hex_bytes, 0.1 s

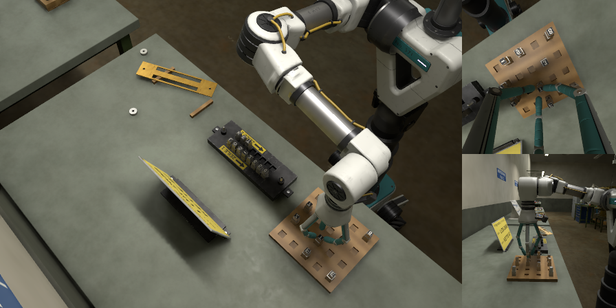R 228 1020 387, 0 100 1, -28 1 -96, 21, tips 0 -17 199, 15 8 199, -15 8 200. Base. Camera 1090, 0 85 52, 100 0 0

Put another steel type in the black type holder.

8067FE840800800800E0F800800800800800800800800800800800800
